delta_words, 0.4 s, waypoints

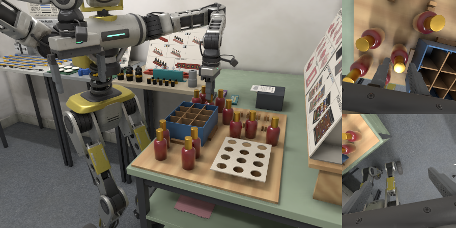R -239 208 662, 0 100 0, -72 0 -69, 110. L 146 372 983, 0 100 0, -40 0 -92, 36. Base. Camera 478, -1 42 91, 100 3 0

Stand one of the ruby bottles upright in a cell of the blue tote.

R right 0 L down 10 near 1 tipaway 0 close 36 B500500500
